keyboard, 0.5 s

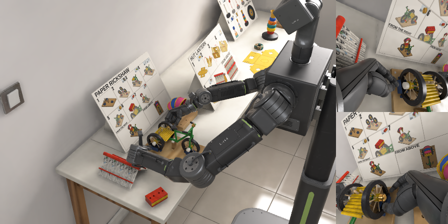R 7 1150 1420, -38 45 -81, -82 24 52, 17, tips 12 19 104, 13 60 106, 6 37 62, -8 34 55, -18 32 50. L -82 1150 1267, 64 40 66, 75 -53 -40, 0, tips 8 -40 101, 17 -38 104, 5 -37 60, -8 -34 53, -18 -33 49. Base. Camera 1984, 0 60 80, 100 0 0

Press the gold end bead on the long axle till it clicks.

R> a5 s9 x1 index 0 -1 0 L> index 0 -2 0 ring 0 -1 -2 little 0 0 -2
